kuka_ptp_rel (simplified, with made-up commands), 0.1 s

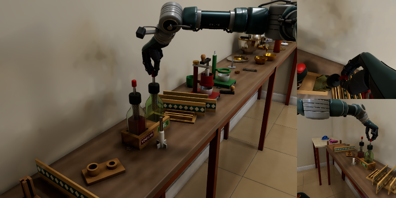R joints 121 100 -118 98 -126 72 -129, 416 -616 240, -6 -6 -100, 65 -76 1, 8, tips 15 33 124, 23 56 125, 6 57 125, -10 43 56, -22 42 51. Torso joints 710. Base. Camera 320 278 533, 12 -90 -41, -99 -11 -4

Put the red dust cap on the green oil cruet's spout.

GRIP(0.0)
SET_thumb({thumb_x -0.1, thumb_y -2.0, thumb_z 1.0})
SET_middle({middle_x 0.1, middle_y 1.0, middle_z 0.5})
